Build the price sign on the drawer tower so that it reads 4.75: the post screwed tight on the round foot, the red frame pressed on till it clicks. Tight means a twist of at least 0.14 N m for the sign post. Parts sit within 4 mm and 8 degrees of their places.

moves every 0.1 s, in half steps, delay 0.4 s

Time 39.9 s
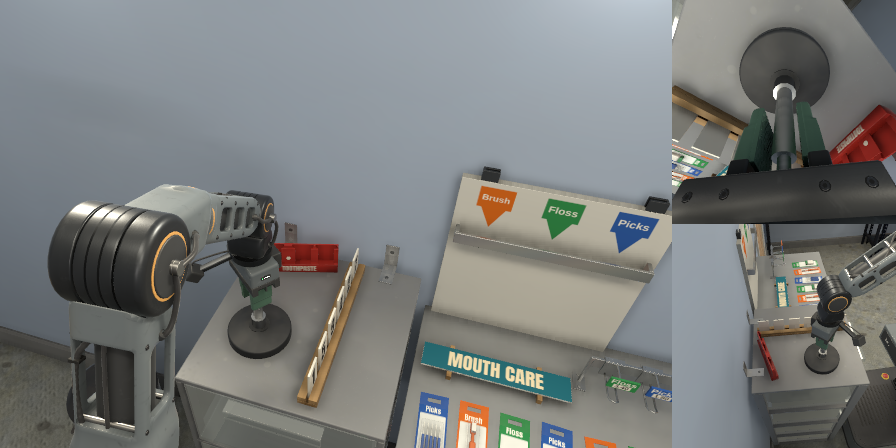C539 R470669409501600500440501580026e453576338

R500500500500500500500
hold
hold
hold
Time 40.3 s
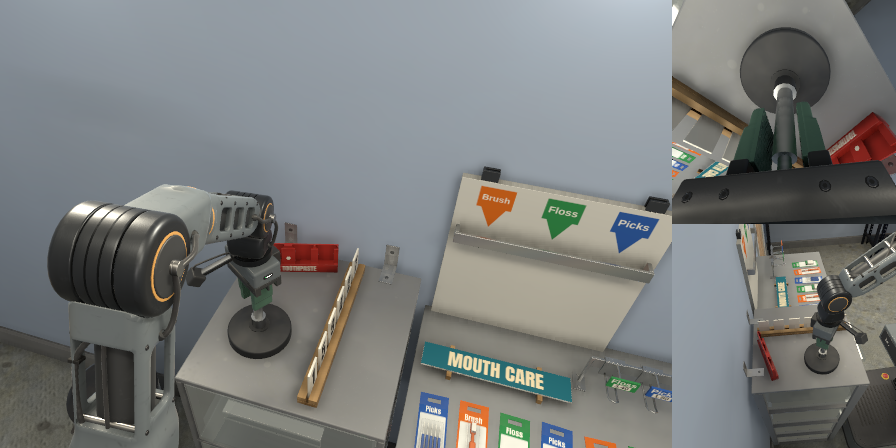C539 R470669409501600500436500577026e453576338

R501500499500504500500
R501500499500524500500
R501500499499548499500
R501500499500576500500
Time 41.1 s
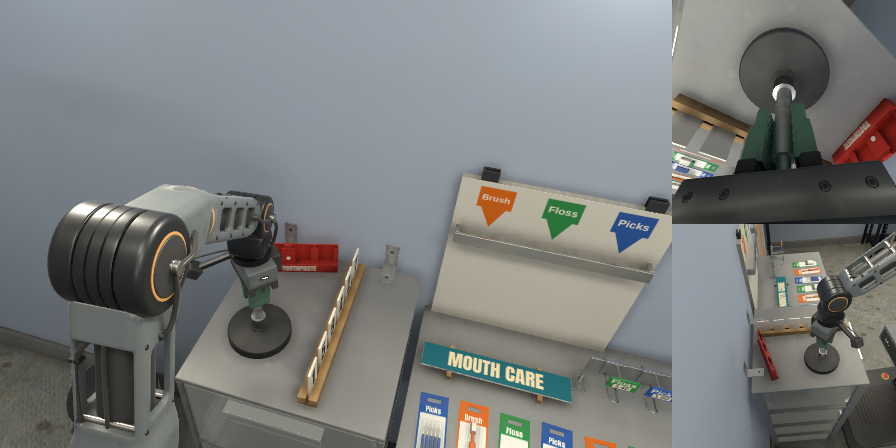C539 R470670409501600501457500590017e453576338

R501502499501610499500
R501502499501612499500
R501502499501612499500
R501502499501610499500
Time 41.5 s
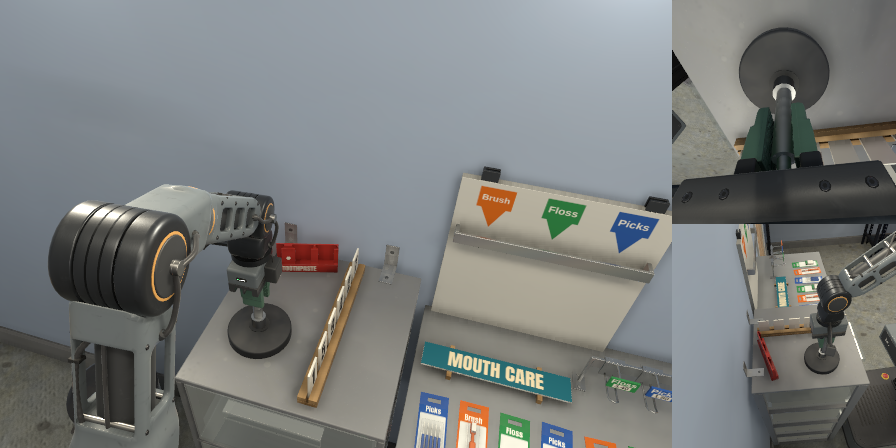C539 R470670409501600500535499594017e454576338

R501502499501610499500
R501502499501612499500
R501502499501612499500
R501504499501612499500
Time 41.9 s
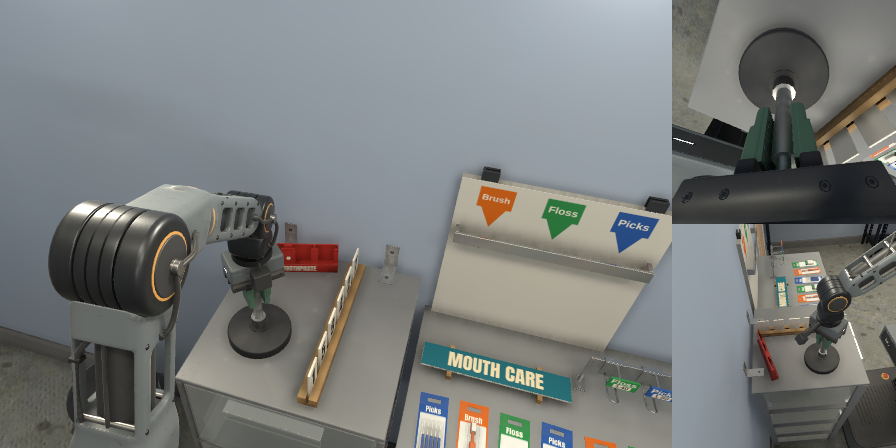C539 R470670409501600500588499547017e454577338

R501504499501612499500
R501504499500610497500
R501504499500610497500
R501504499500612497500
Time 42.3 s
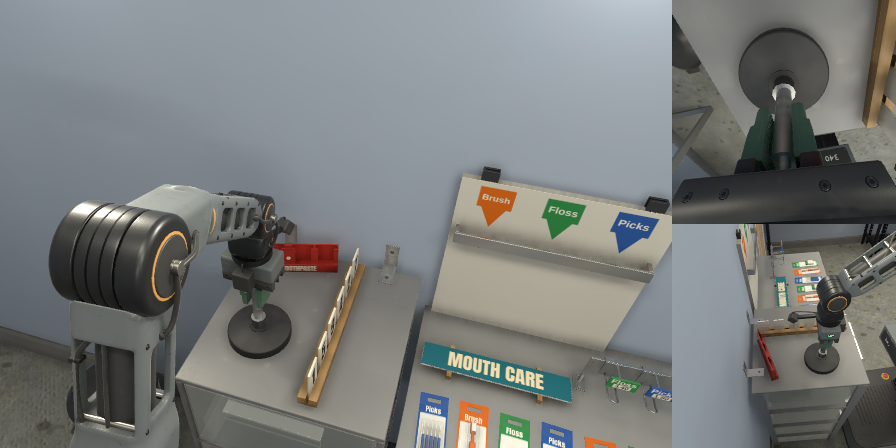C539 R470670409500600500590500457017e454577338

R501504499500612497500
R501504499500612497500
R501504499500608497500
R501504499500588497500
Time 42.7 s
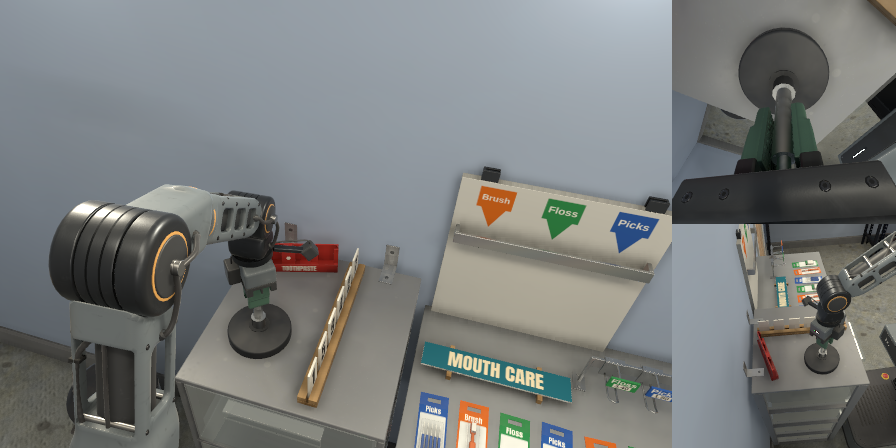C539 R470670409500600501540501408017e454577338

R500504500500566497500
R500504500500538500500
hold
hold
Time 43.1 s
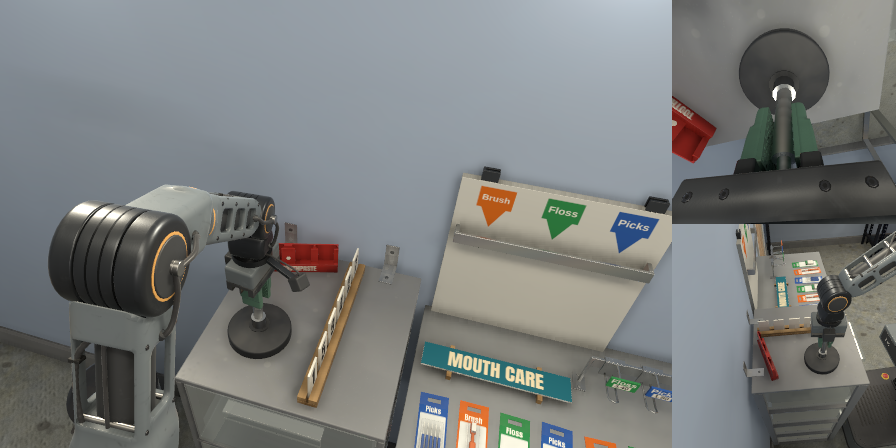C539 R470670409501600501454501411017e454577338

R500504500501502499527
hold
hold
hold
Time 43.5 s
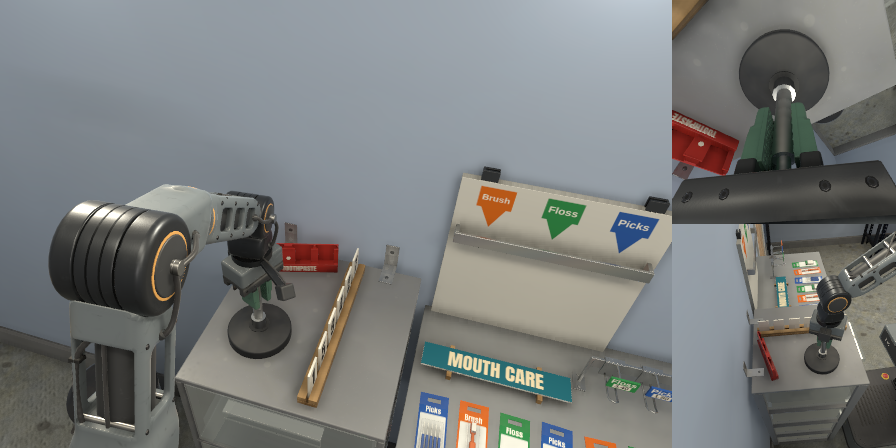C539 R470670409501600500435501424017e454577338

hold
hold
hold
hold
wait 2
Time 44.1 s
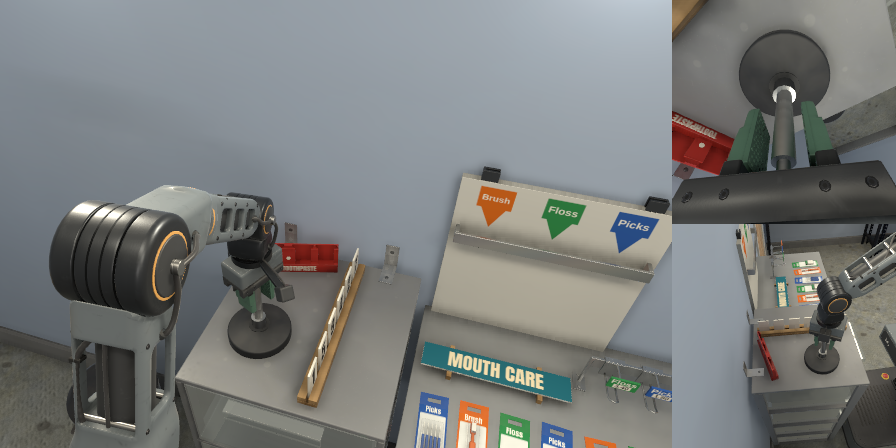C539 R470670409501600501435501424038e454577338

R500464500
R500426500
R500400500
R503396503499498501500
R505406514499494501500
R510426526500488500500
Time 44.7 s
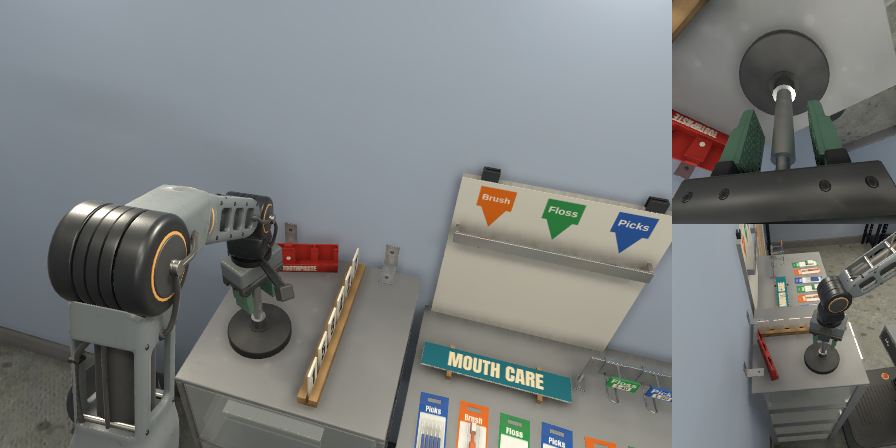C539 R470668409502600501435502424044e453576337

R518470546500478500500
R525510565499470501500
R530540579499466501500
R530554582500464500500
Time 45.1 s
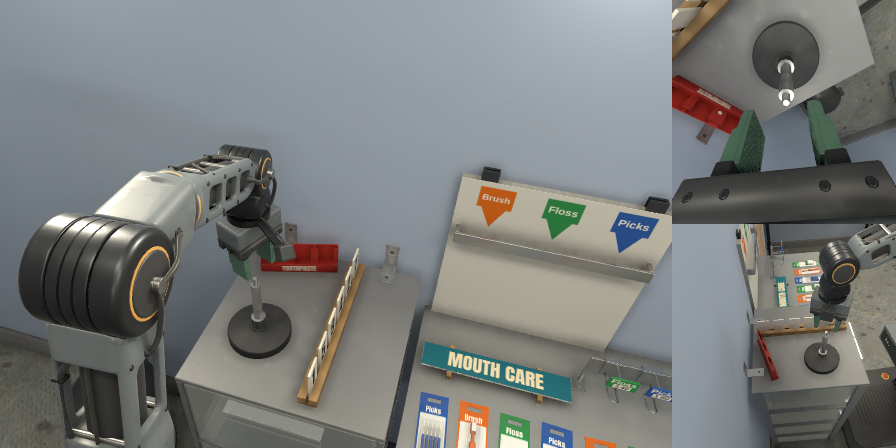C539 R470646410501600501436501423044e452574330

R530562579501462499500
R530564579501462499500
R531568580500464500500
R531568577500464500500
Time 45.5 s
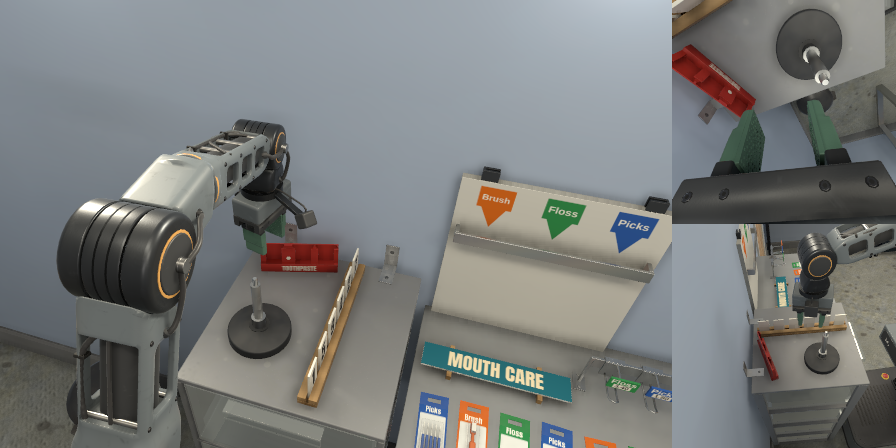C539 R475645422501600500453501412044e455578342

R526562566501468501500
R521554554503474500500
R516544540501482499500
R509536527501488499500
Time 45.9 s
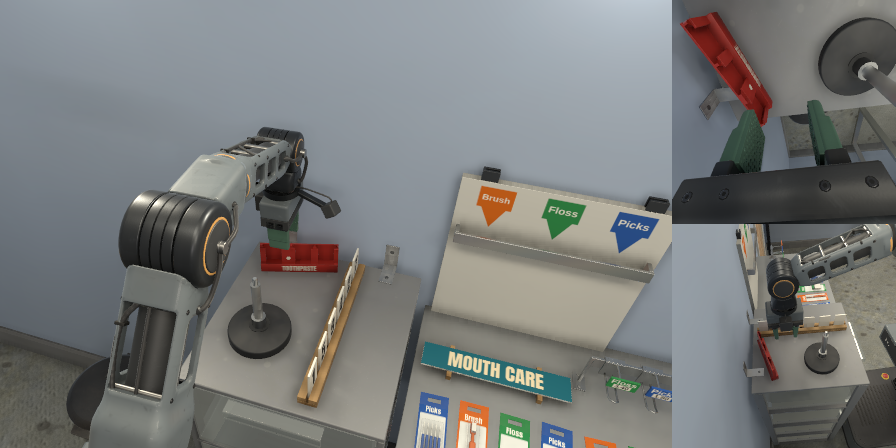C539 R481657437501600500476501403044e460590360

R504520513
hold
R500502500500500500500
hold
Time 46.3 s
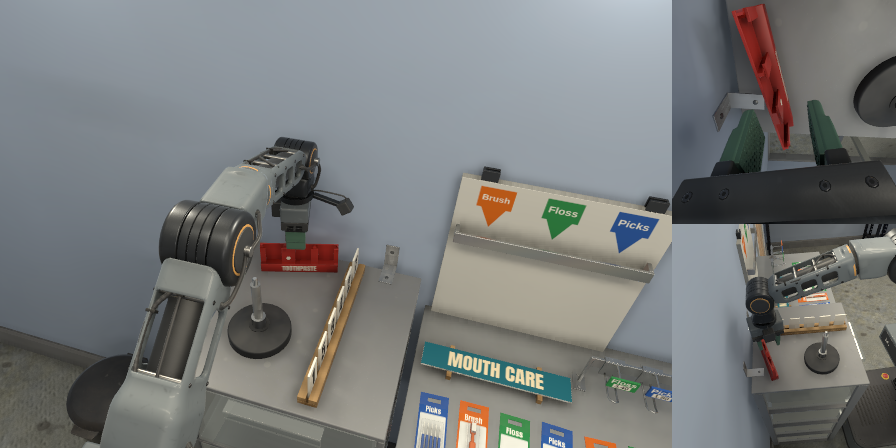C539 R486670451501600500498500400044e464602372

R500504500
R501526504
R501550507
R501566507
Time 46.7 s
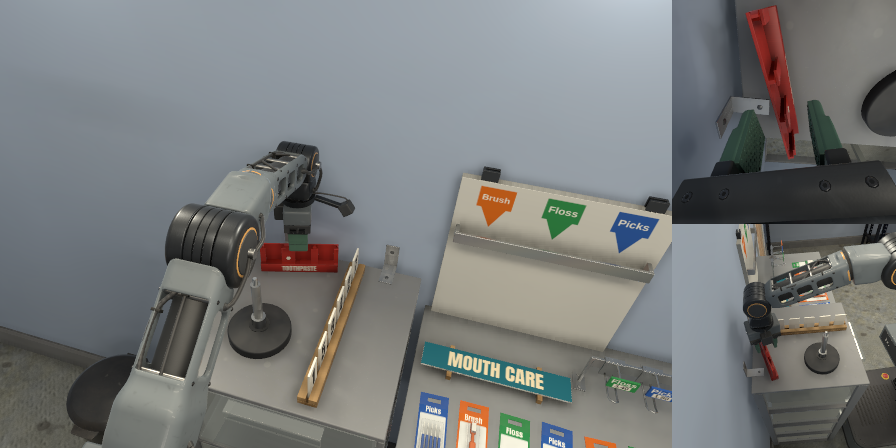C539 R487673453501600501501501400044e464605373

R500566503
R500558500
R500546500
R501526499
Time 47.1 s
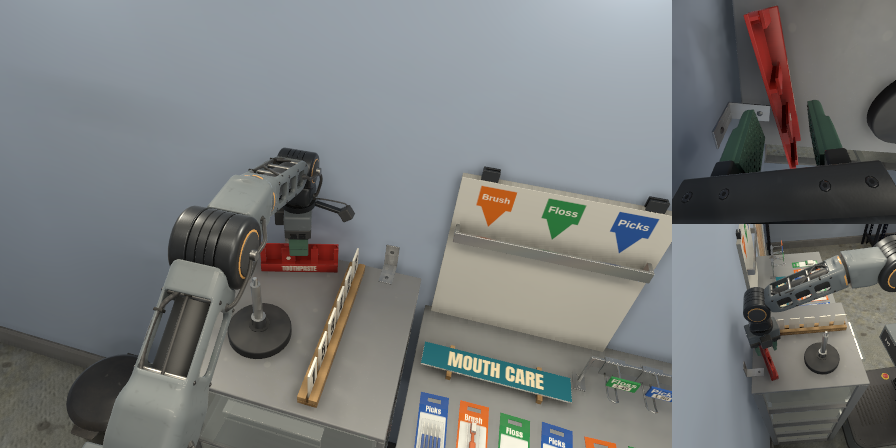C539 R487678454501600500501500400044e465607375

hold
hold
R500498500500500500460
R500500500500500500460
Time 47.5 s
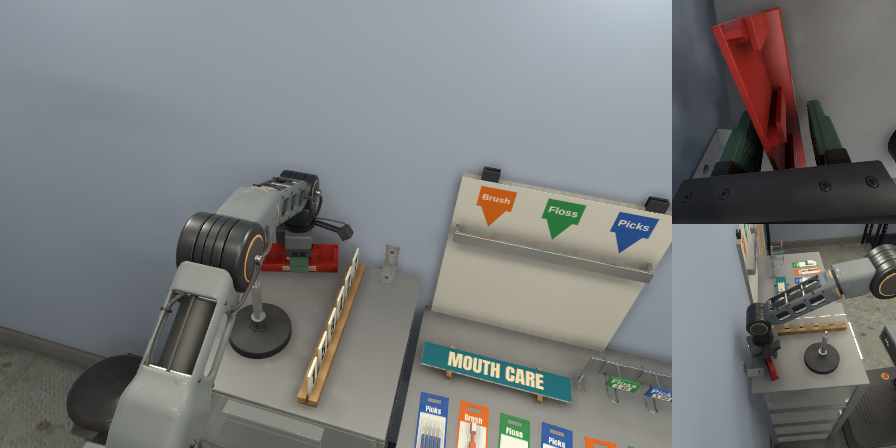C539 R487690454501600500501500400044e465612378

R500500500500500500460
R499500499500500500461
hold
hold
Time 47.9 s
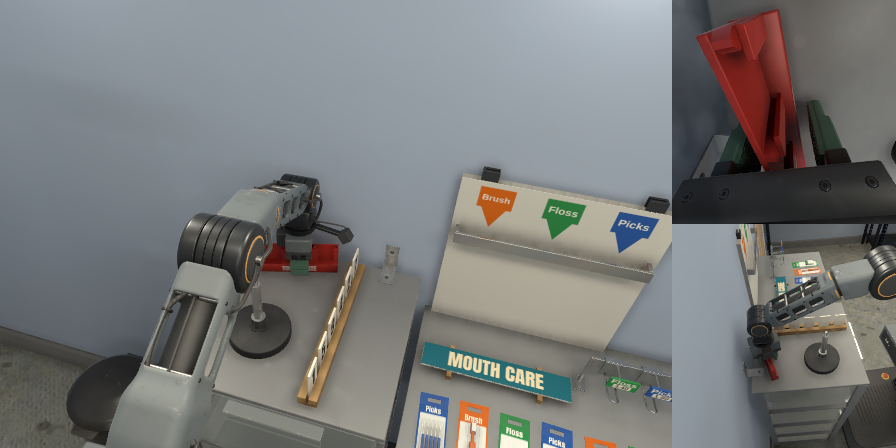C539 R487692454501600500501500400044e466612378

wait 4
R496474493
R494448481500502500500
R489426464500506500500
R485422451500510500500
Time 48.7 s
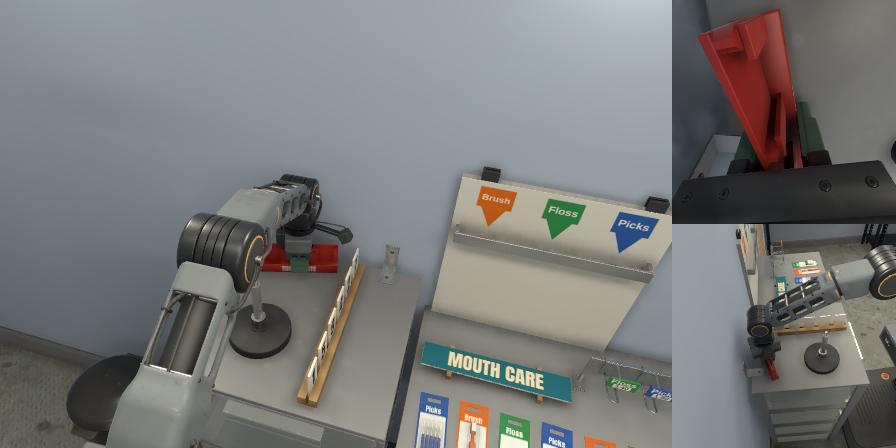C539 R487692454501600500501500400025e466612378

R482420446500510500500
R479422443500510500500
R479424440499510501500
R478426436499510501500
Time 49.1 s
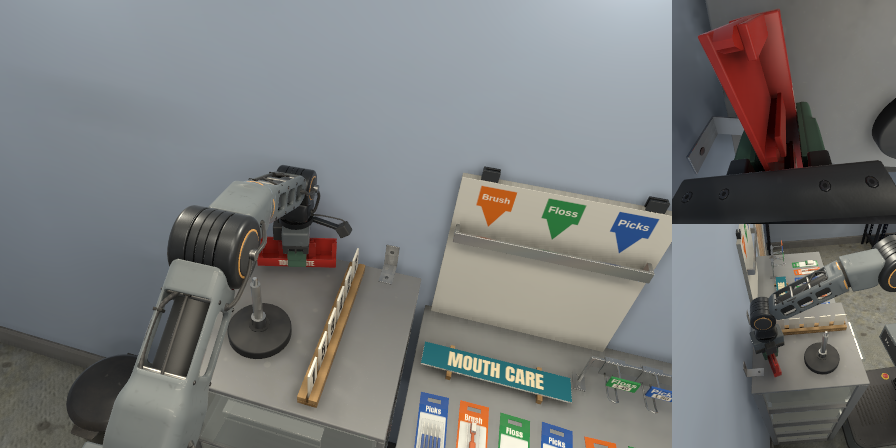C539 R486683450501600501499501400025e464604373

R478434430499512499500
R476438424499514499500
R473448418499514501500
R472458417499514501500
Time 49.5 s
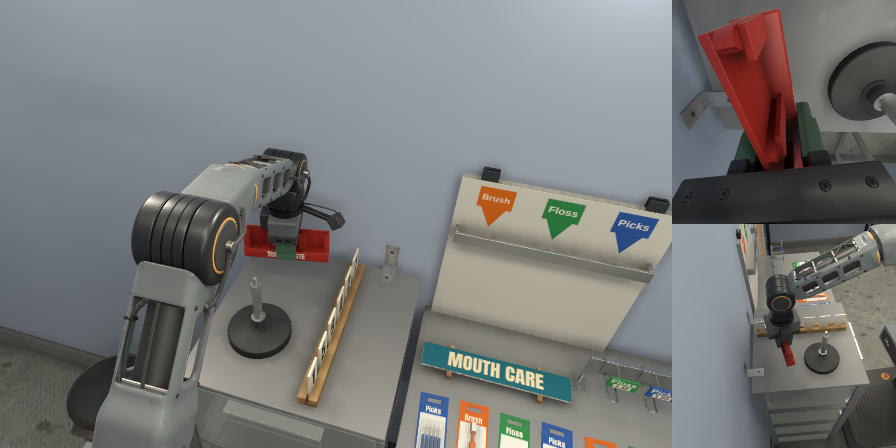C539 R481666437501600501491501400025e460589360

R474472420500514500500
R477482428500512500500
R483496447497508500500
R488506467497506500500
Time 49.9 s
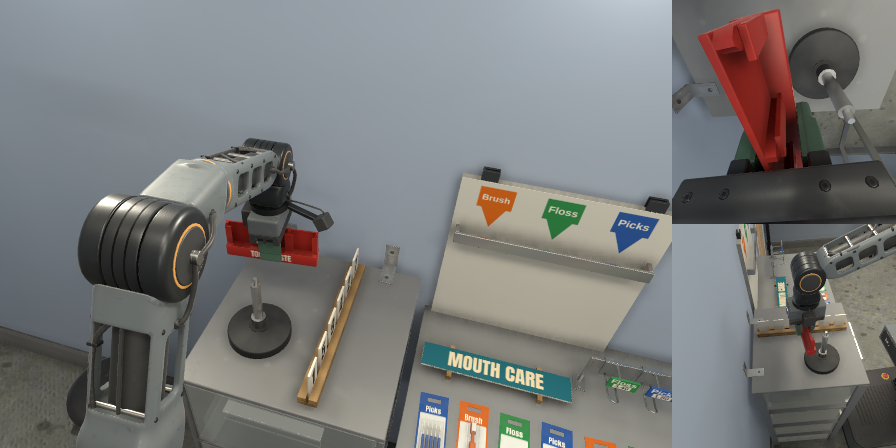C539 R476653421501600501482501402025e456579343

R493506484
hold
hold
hold
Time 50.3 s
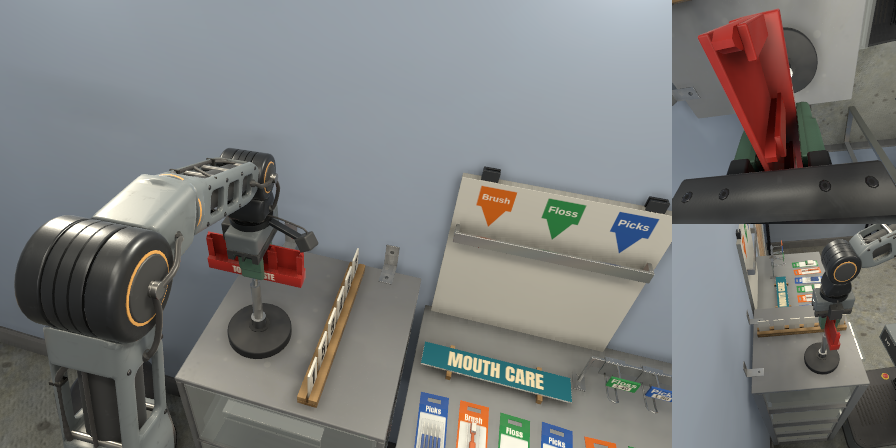C539 R471649407502600501473501404025e452574328

R500504511
R498508521
R496510523
R498510515
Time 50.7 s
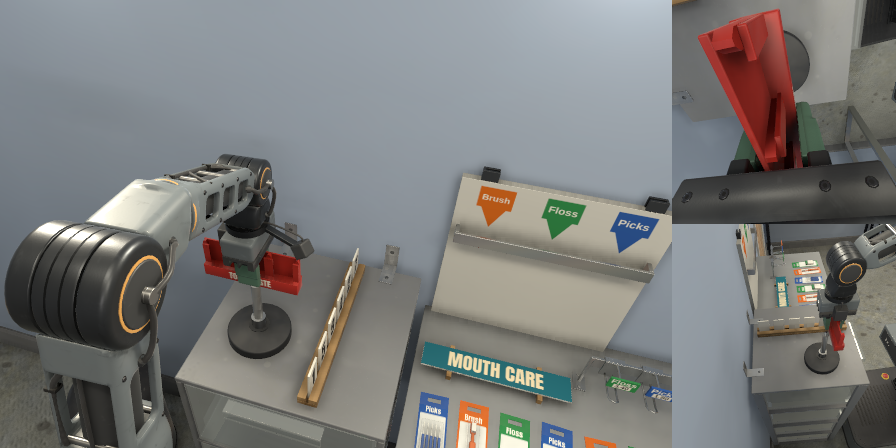C539 R470650405502600500472501404025e451573327

R500508506
R501510501
R500514500
R500516500
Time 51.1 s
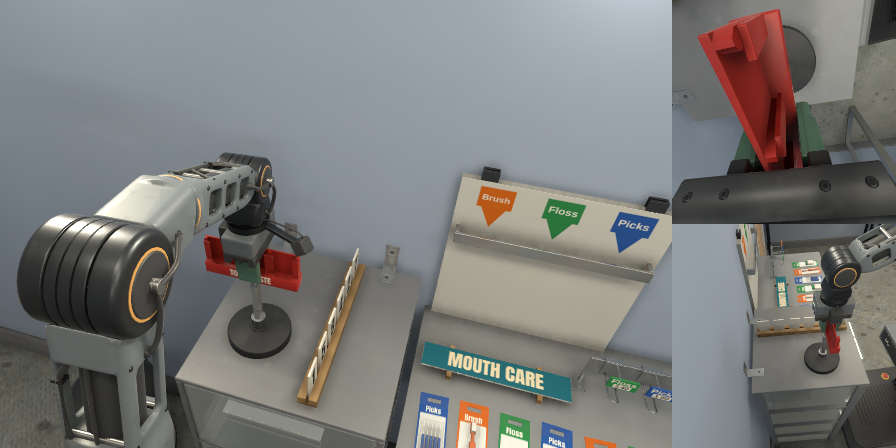C539 R470651407502600500472500404025e452574330

R500510500
hold
hold
R500498500
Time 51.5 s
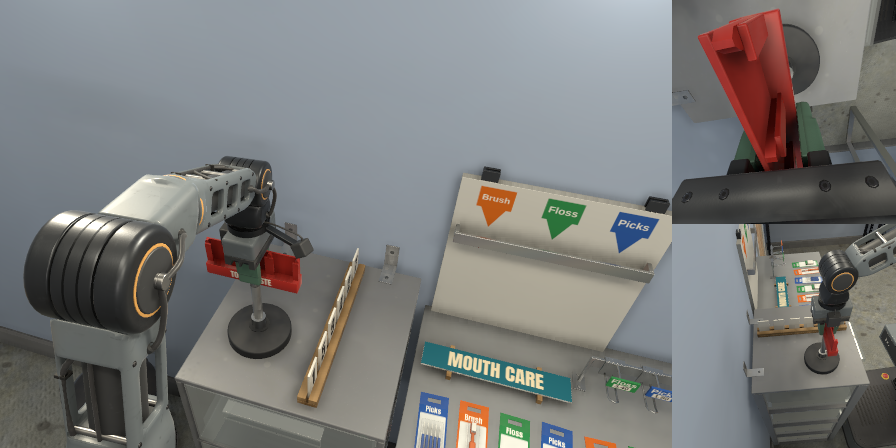C539 R470654409502600500472501404025e452574332

R500500500
R500506500
R501514499
R501518499
R500520500
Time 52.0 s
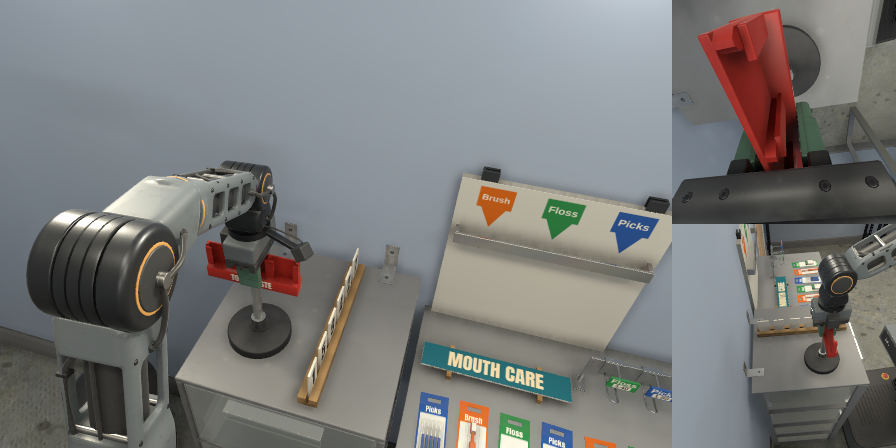C539 R470656409502600500472501404025e452575332

R500526500
R500530500
hold
hold
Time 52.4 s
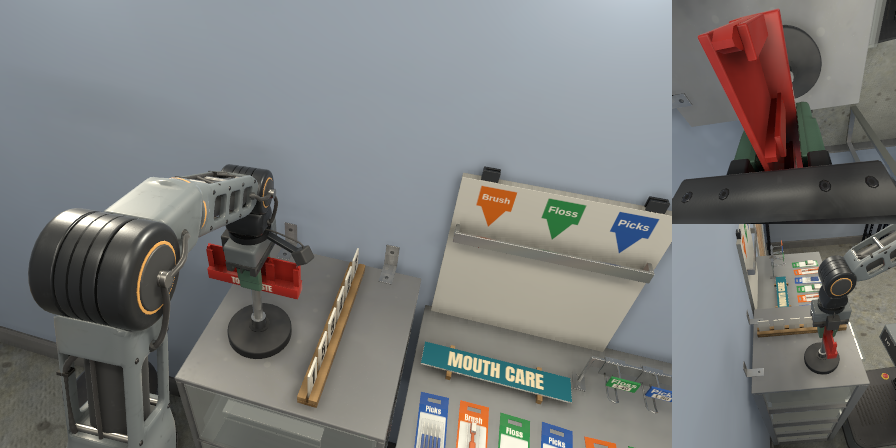C539 R470657409501600501472501404025e452575333

R500520500
R500510500
R500502500
R500494500
R500492500
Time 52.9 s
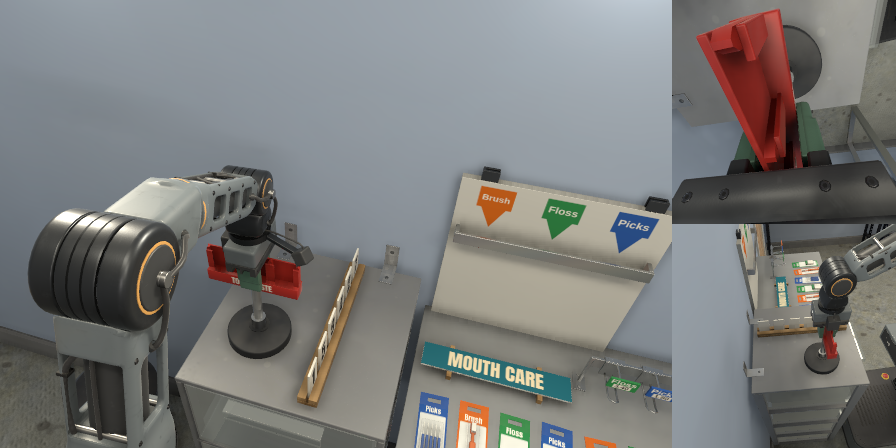C539 R470657409501600501472501404025e453575333

hold
hold
R500494500500500500518
hold
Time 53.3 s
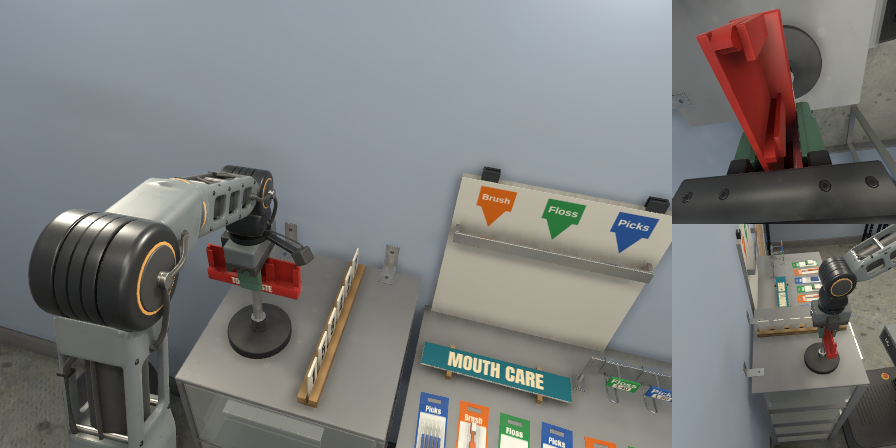C539 R470657409501600501472501404025e452575332

hold
hold
hold
hold
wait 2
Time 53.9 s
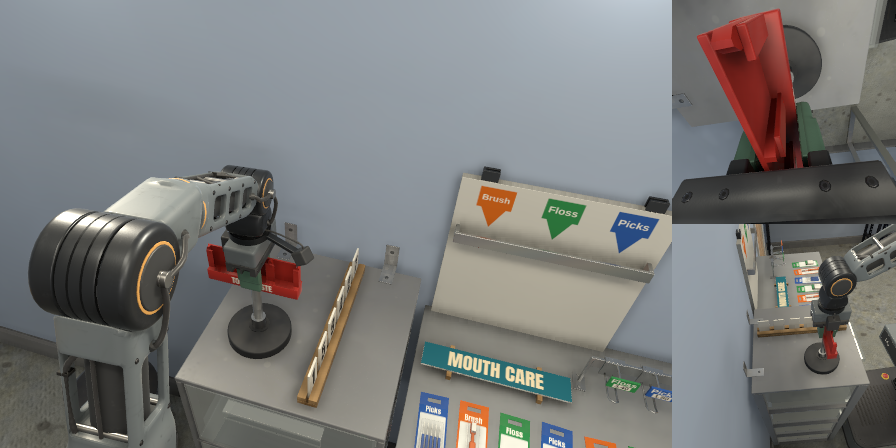C539 R470657409501600501472501404030e452575332

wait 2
R500466500
R500430500
R500404500
R503400500500498500480
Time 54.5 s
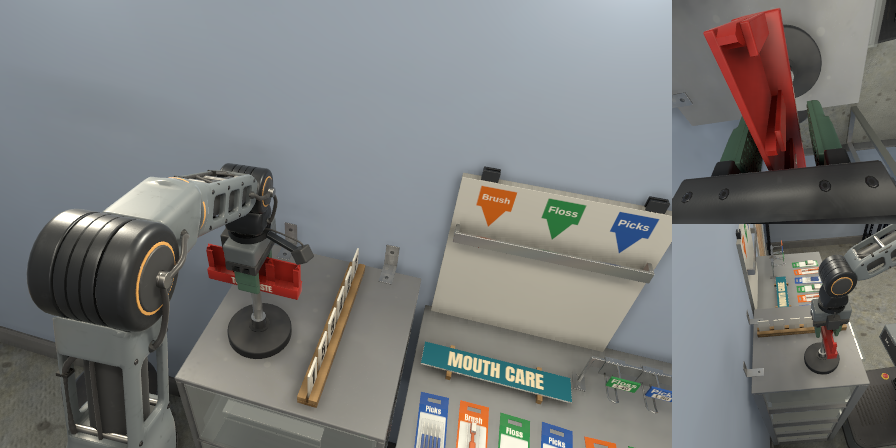C539 R470657409501600501472501404043e452575332

R511406503500490500500
R520420506499478499500
R535456511497460500500
R549492514499444501500
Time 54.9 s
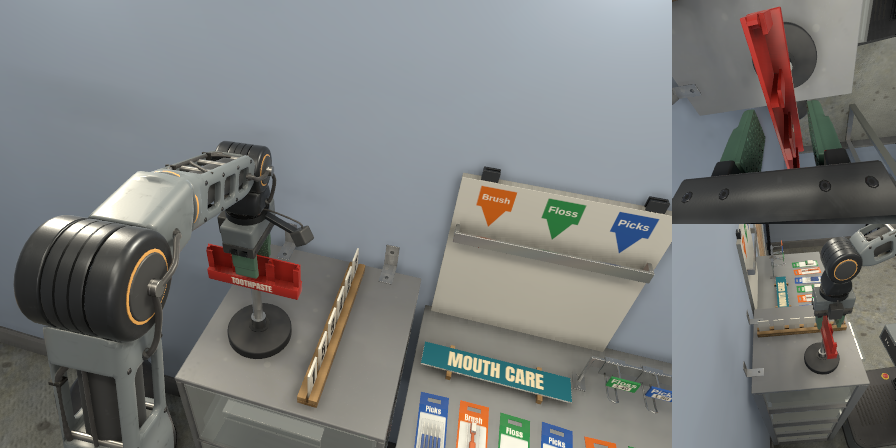C539 R470644409501600501472501404043e451574328

R558522515500436500500
R559536513500434500500
R556542513500434500500
R558544515500432500500
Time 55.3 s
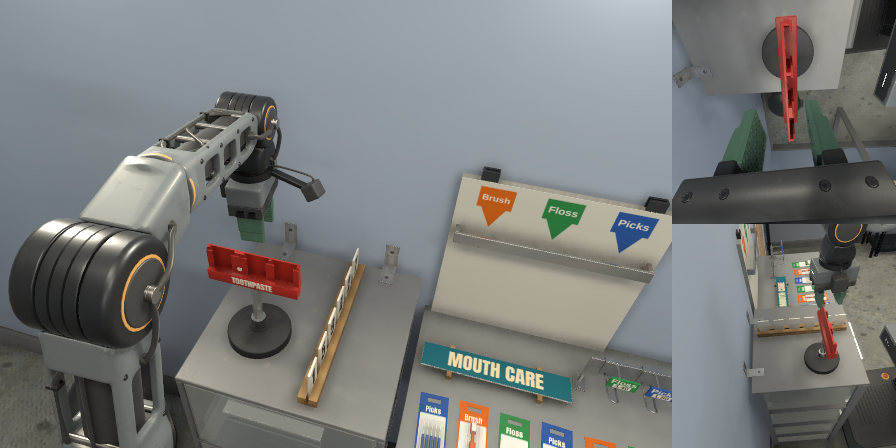C539 R474627410502600501489501401036e452574328

R558544515500432500500
R559544513499432499500
R559546513499432499500
R556550513500434500500
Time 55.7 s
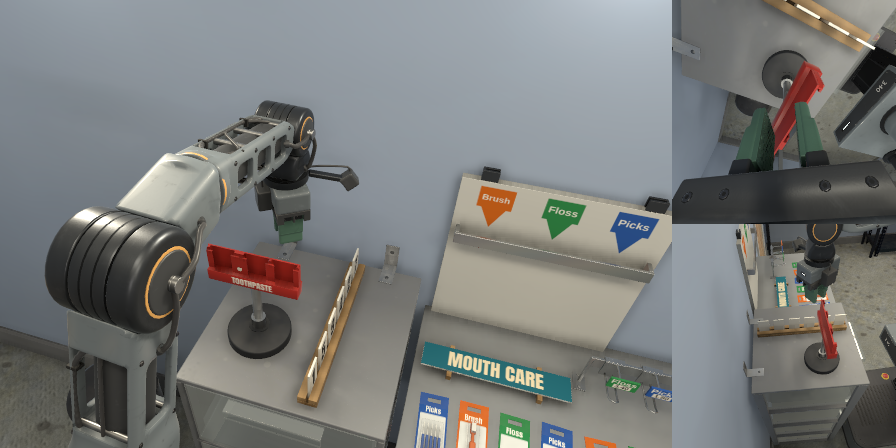C539 R486634413501600501536500407023e456575334

R552564512500438500500
R546578512500446500500
R529590508500464500500
R513590502501484499500
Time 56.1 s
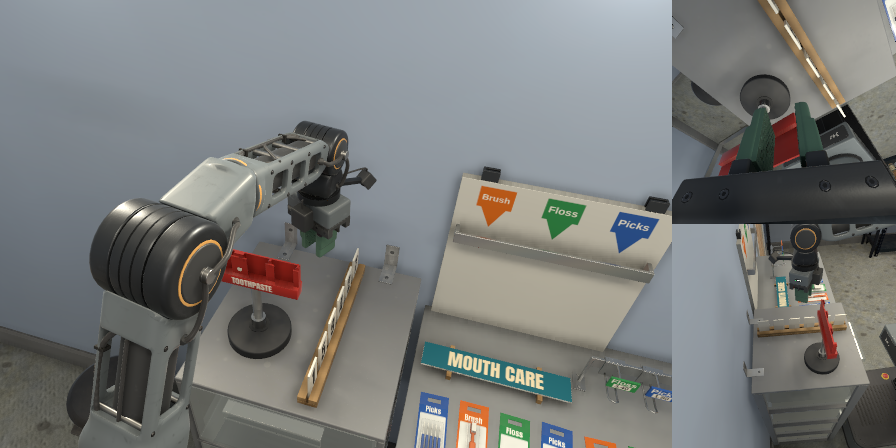C539 R498642415501600500573499432023e462579341

R501574499
R500554500
R500528500
hold
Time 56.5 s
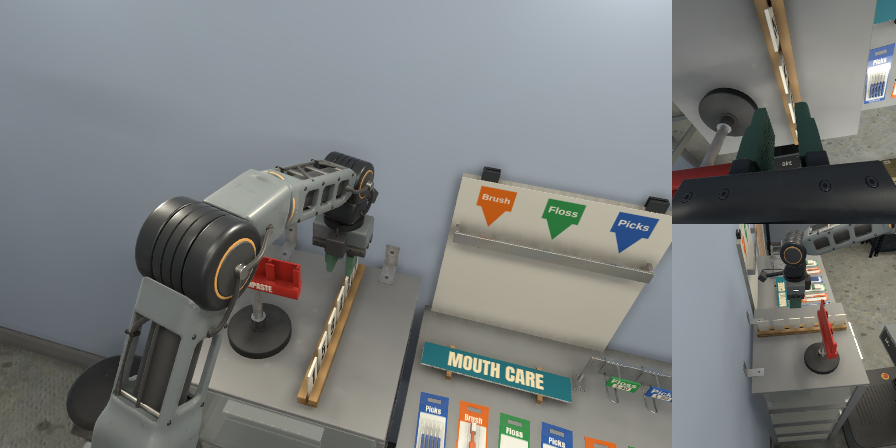C539 R509660418500600500595500470023e469584348

hold
hold
R498518504
R498536507
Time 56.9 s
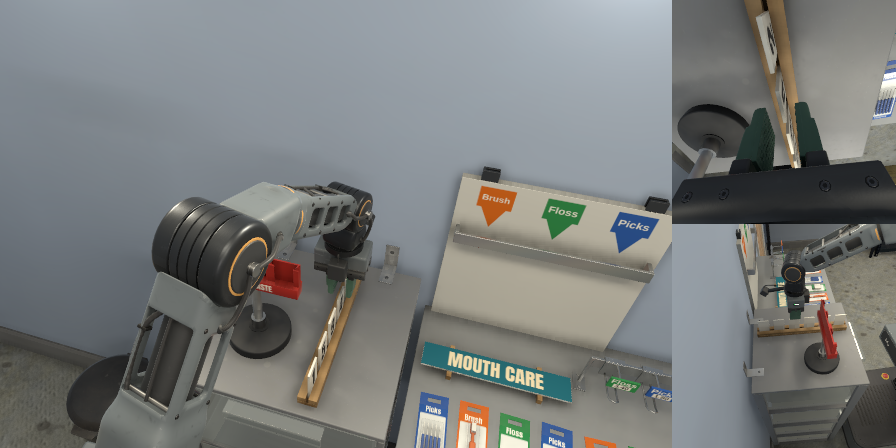C539 R509672418501600500596499472023e470587351

R500540506
R501530501
R500516500
R500504500
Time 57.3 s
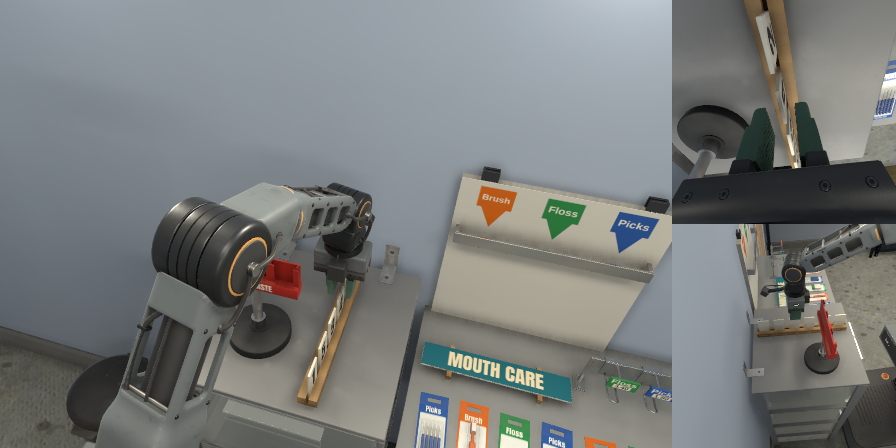C539 R509673418501600501596499472023e471587352

hold
R500498500500500500476
hold
hold
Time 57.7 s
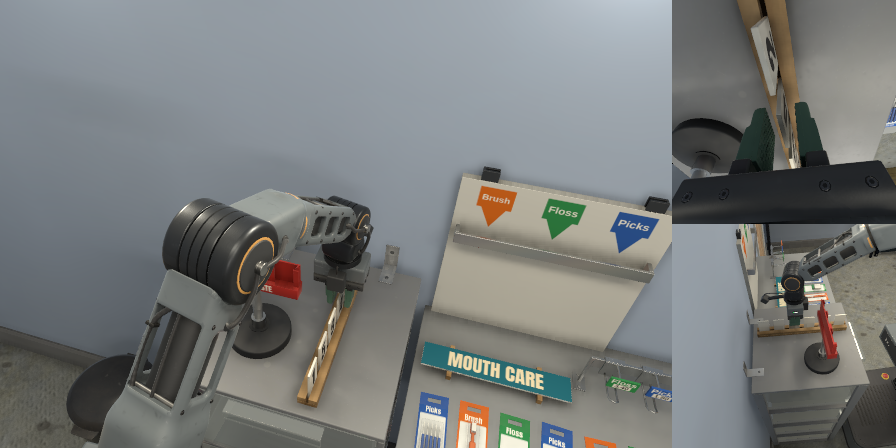C539 R509680419501600500596499472023e472589355

hold
hold
hold
hold
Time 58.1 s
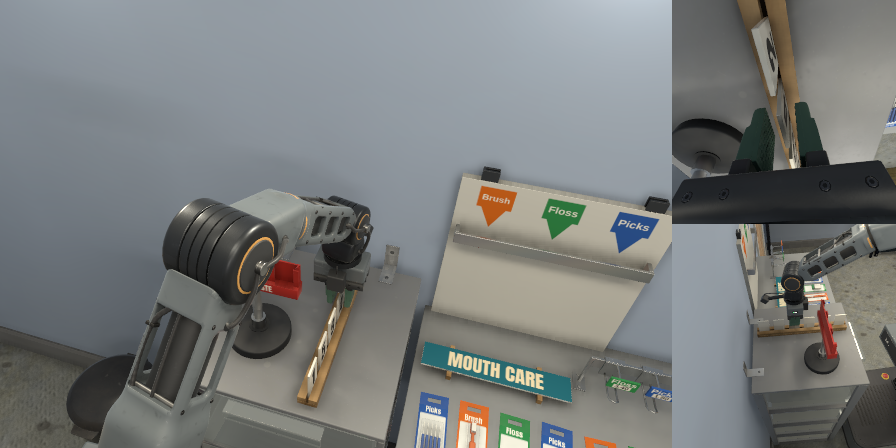C539 R509680419501600501596499472023e472589354

hold
R500466500
R500430500
R500406500
R499400501
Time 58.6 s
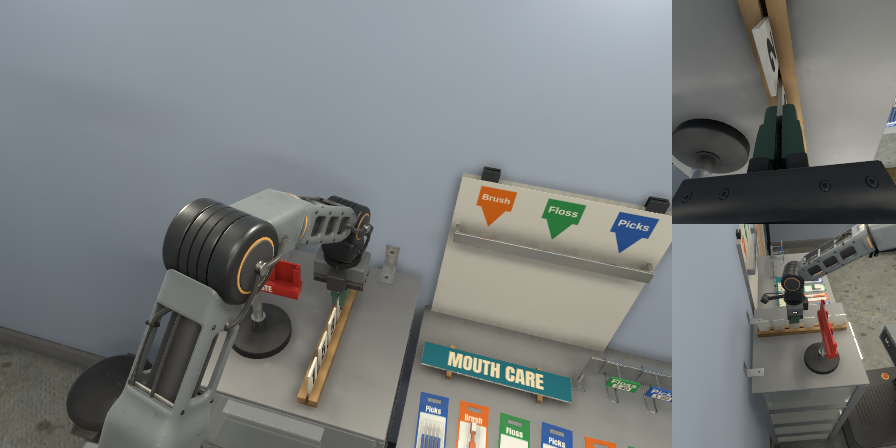C539 R509680419501600501596499472002e472589354

R487402498500510500500
R472412496500524500500
R454416494500540500500
R439418494499552501500
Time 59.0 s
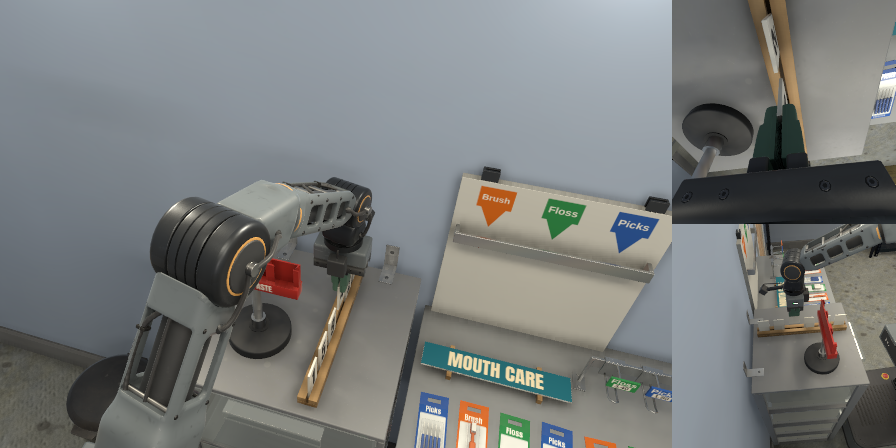C539 R509667419501600501596499472002e470586351

R430424492499560501500
R425430490500564500500
R423438490500566500500
R423448490500566500500
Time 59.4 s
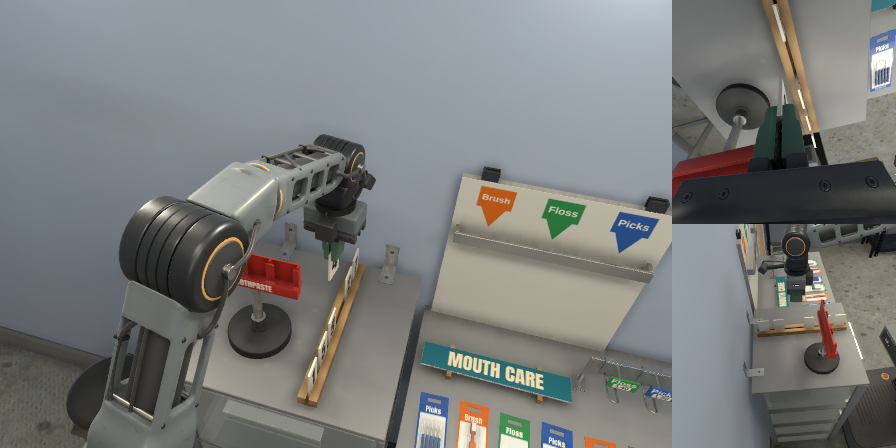C539 R503647418502600501590499455002e464581344

R423462490500566500500
R423472490501566501500
R423482490501566501500
R424492489501566501500
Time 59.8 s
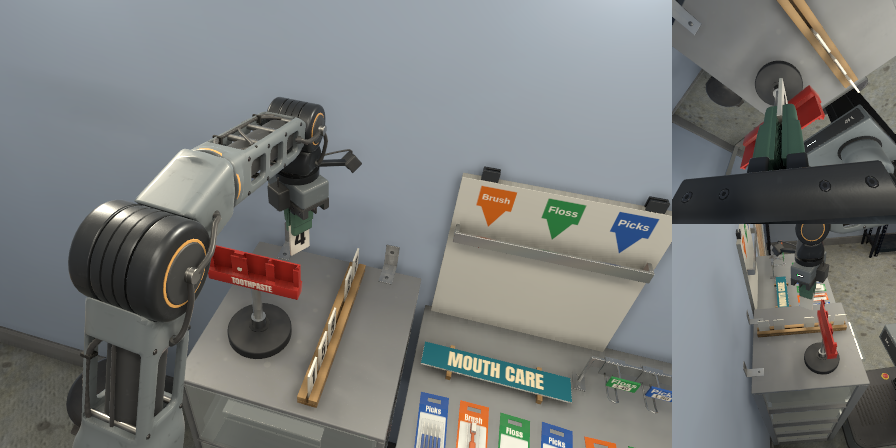C539 R487632416502600501560499420002e457577337

R431500491500558500500
R442504494499550501500
R458510496500538503500
R475514496501524501500
